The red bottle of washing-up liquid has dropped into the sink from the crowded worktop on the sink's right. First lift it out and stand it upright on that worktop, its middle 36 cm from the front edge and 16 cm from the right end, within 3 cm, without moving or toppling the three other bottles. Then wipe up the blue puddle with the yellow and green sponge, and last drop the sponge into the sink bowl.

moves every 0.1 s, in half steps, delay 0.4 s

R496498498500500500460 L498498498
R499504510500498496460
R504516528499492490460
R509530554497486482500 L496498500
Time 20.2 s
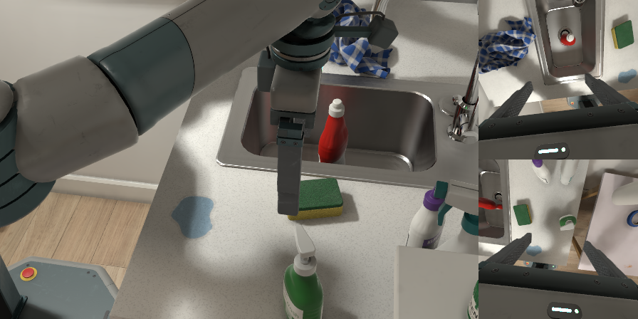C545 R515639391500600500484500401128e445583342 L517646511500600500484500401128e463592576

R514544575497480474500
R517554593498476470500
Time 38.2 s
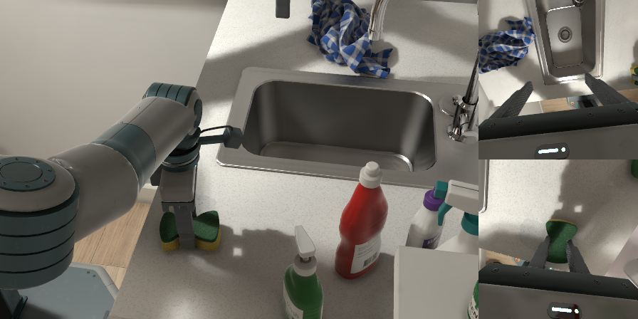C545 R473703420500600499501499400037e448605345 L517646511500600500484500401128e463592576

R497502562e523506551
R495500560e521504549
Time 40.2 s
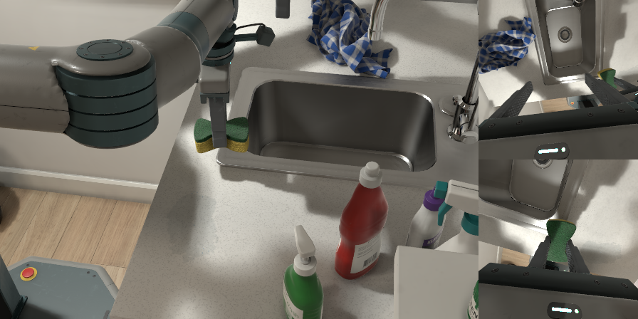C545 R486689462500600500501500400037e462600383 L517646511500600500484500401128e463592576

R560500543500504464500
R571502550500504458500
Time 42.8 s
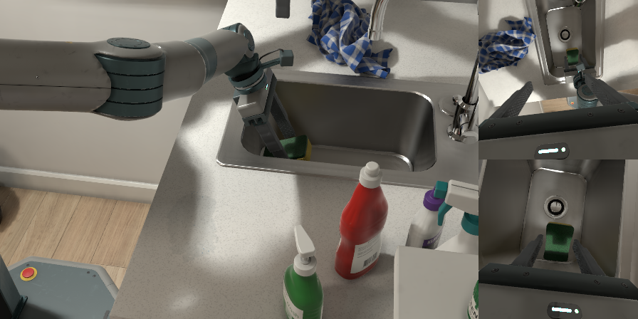C545 R518722489540591493484500401079e457626423 L517646511500600500484500401128e464592576

R464426504
R458408506
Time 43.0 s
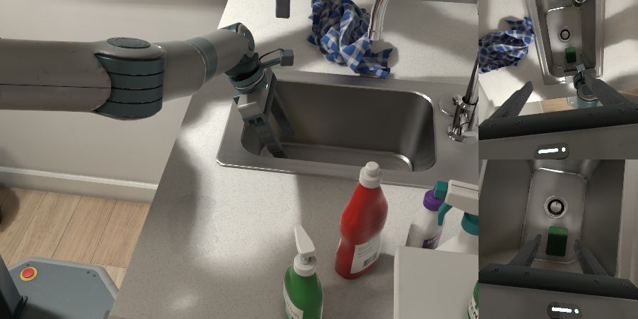C545 R518722489540591493484500401079e457625423 L517646511500600500484500401128e464592576

R452398505
R452398505
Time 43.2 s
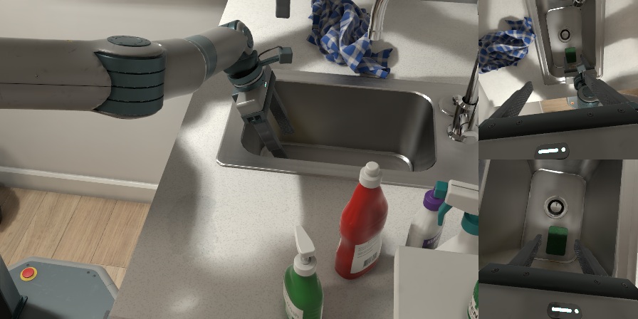C545 R516719489540591493484500401079e458623421 L517646511500600500484500401128e464592576

R454402505
R462416504
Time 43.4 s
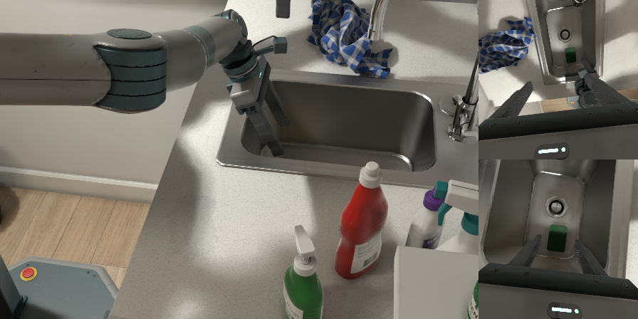C545 R513712490541591494484500401079e459618419 L517646511500600500484500401128e464592576

R470434502
R480458501
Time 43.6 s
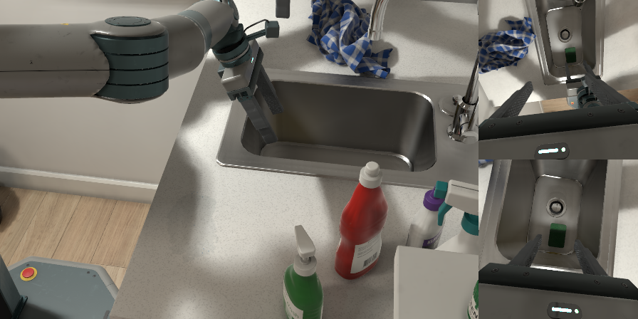C545 R510705490541591494484500401079e460614418 L517646511500600500484500401128e464592576

R488478501
hold
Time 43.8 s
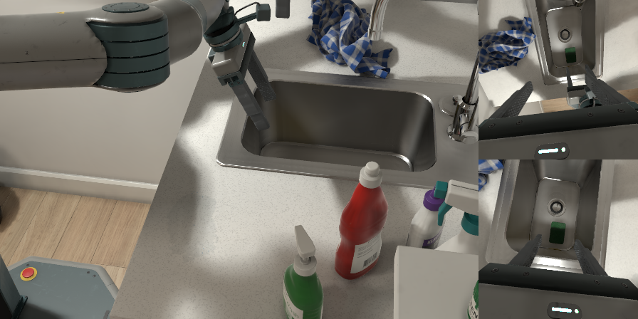C545 R506695491541591494484500401079e461606416 L517646511500600500484500401128e464592576

hold
hold
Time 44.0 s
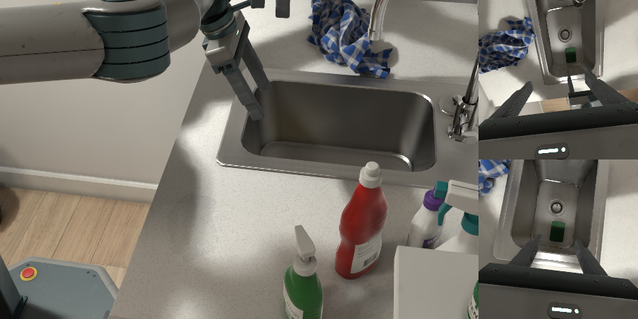C545 R504692491541591494484500401079e461604416 L517646511500600500484500401128e464592576

hold
hold
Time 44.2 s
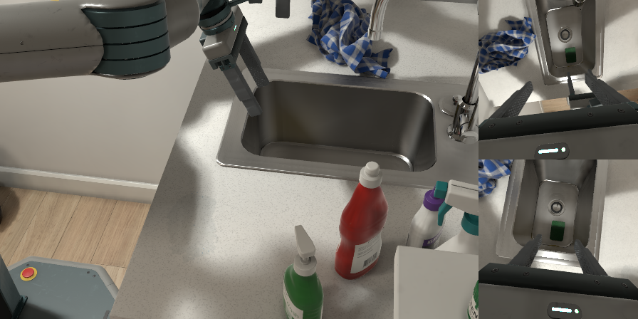C545 R504690491540591493484500401079e461602416 L517646511500600500484500401128e464592576

hold
hold
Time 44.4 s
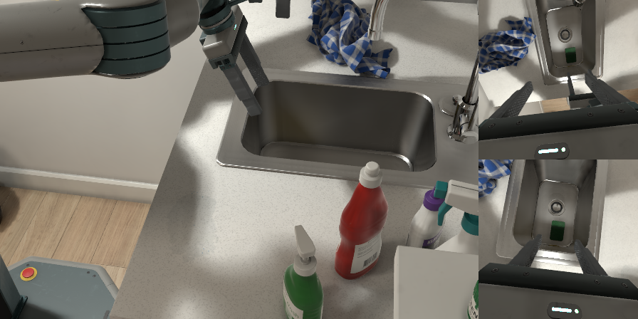C545 R504690491540591493484500401079e461602416 L517646511500600500484500401128e464592576

hold
hold
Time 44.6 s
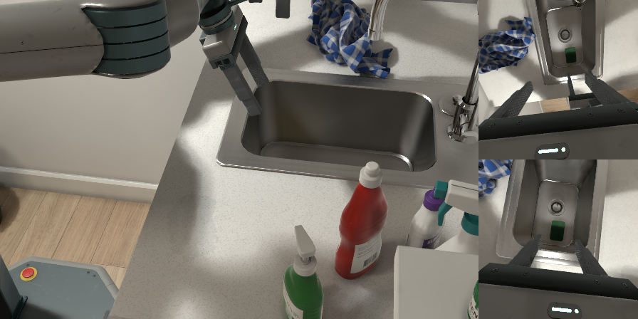C545 R504690491540591493484500401079e461602416 L517646511500600500484500401128e464592576

hold
hold
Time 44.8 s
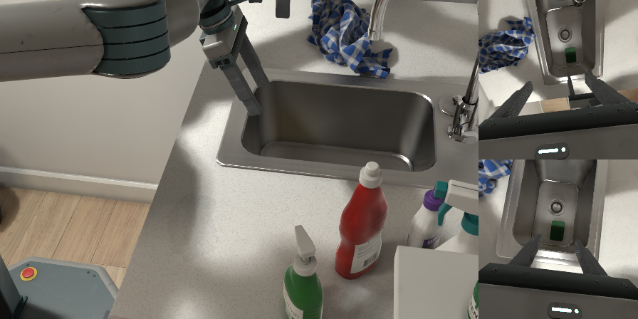C545 R504690491540591493484500401079e461602416 L517646511500600500484500401128e464592576

hold
hold
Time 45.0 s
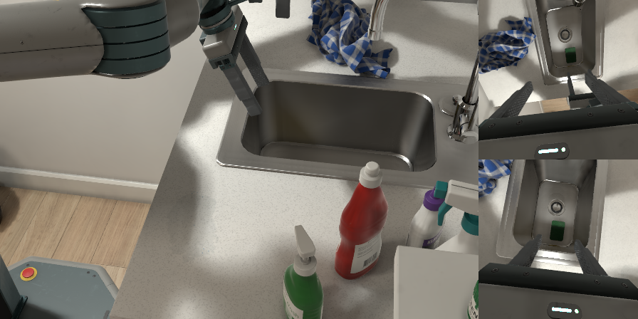C545 R504690491540591493484500401079e461602416 L517646511500600500484500401128e464592576

hold
hold
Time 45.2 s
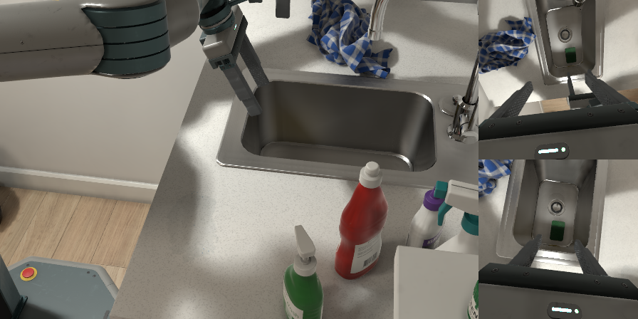C545 R504690491540591493484500401079e461602416 L517646511500600500484500401128e464592576

hold
hold
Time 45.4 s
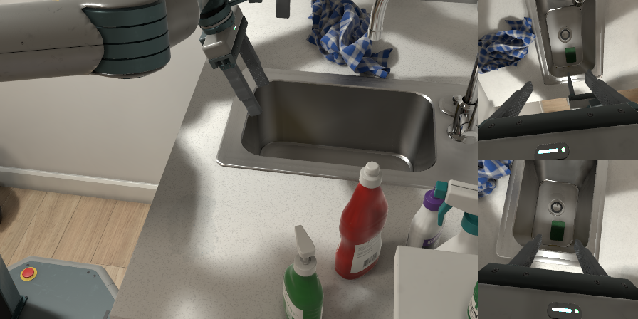C545 R504690491540591493484500401079e461602416 L517646511500600500484500401128e464592576

hold
hold
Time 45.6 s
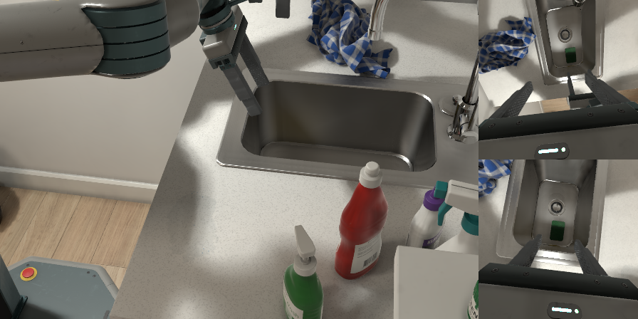C545 R504690491540591493484500401079e461602416 L517646511500600500484500401128e464592576

done
